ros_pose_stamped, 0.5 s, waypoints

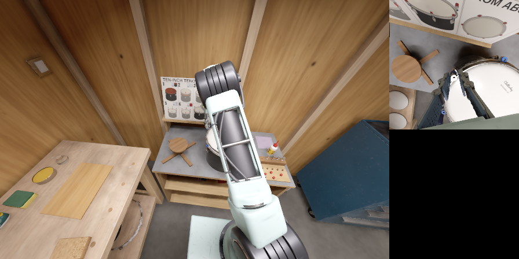R 615 116 236, 0 0 -100, 48 -88 0, 23. Base. Camera 0 144 808, 70 7 -71, 11 -99 0
pose: {position: {x: 0.6149, y: 0.1163, z: 0.2362}, orientation: {x: 0.969, y: 0.245, z: -0.001, w: 0.001}}
gripper: {position: 0.0228}
base: {forward: 0.0000, left: 0.0000, turn_left: 0.000}

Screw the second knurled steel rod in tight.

pose: {position: {x: 0.6157, y: 0.1164, z: 0.2370}, orientation: {x: 0.778, y: 0.628, z: -0.001, w: 0.002}}
base: {forward: -0.0001, left: 0.0000, turn_left: 0.000}
